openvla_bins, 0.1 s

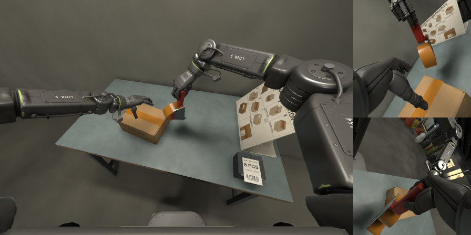R 18 -91 567, -12 49 86, -86 38 -34, 16, tips 15 23 104, 19 52 105, 3 51 105, -8 36 47, -18 35 43. L -160 -35 640, 23 44 87, -73 67 -14, 81, tips 13 10 103, 17 -89 104, 3 -90 106, -11 -90 102, -23 -88 85. Base. Head 0 50. Camera 705, 0 -64 -77

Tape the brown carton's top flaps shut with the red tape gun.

125 122 119 126 125 142 1 128 128 128 128 128 128 128 128 128 128 128 128 128 128 128 123 142 134 130 120 113 255 128 128 128 128 128 128 128 128 128 128 128 128 128 128 128 128 128 128 128 128
